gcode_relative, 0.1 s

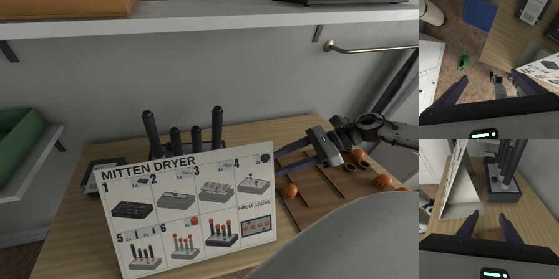R 349 -437 117, 46 63 -62, 81 -58 0, 60. L 381 260 275, 0 0 -100, 20 -98 0, 128. Base. Head -32 42. Camera 141 -44 570, 63 -39 -67, -53 -85 0

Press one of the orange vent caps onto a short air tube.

T1 G91 G1 X-19.6 Y-9.7 Z-7.2 A-0.1 B0.3 C-0.7 S60.5
